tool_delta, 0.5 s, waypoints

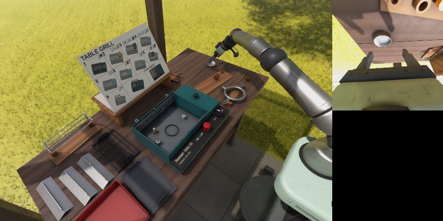R 277 696 1084, -43 84 33, -61 0 -79, 85. Base. Camera 775, -5 75 66, 100 7 0

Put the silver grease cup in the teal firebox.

R510483532504496506500 B500500500
